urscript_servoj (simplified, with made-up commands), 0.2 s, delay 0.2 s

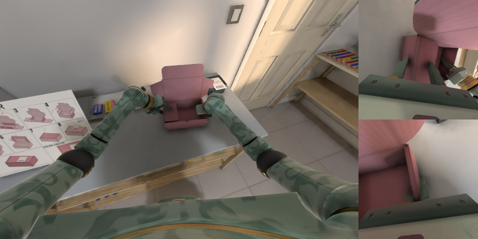R joints 35 17 -34 86 41 -89 55, 583 -179 800, 50 2 -87, 5 -100 1, 9. L joints 44 15 -39 82 73 -82 62, 571 37 856, 30 -54 -79, -2 -83 56, 51. Torso joints 329. Base. Camera 141 -5 1355, 58 -4 -81, -8 -100 0
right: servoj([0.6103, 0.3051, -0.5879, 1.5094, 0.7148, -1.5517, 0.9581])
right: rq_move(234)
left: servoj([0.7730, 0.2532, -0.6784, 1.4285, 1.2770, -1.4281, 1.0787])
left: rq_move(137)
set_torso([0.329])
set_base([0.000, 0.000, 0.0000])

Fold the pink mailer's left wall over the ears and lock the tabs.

right: servoj([0.6017, 0.3058, -0.5972, 1.4984, 0.6862, -1.5039, 0.9539])
right: rq_move(255)
left: servoj([0.8751, 0.1381, -0.8567, 1.3765, 1.0343, -1.6922, 1.3902])
left: rq_move(144)
set_base([0.000, 0.000, 0.0003])
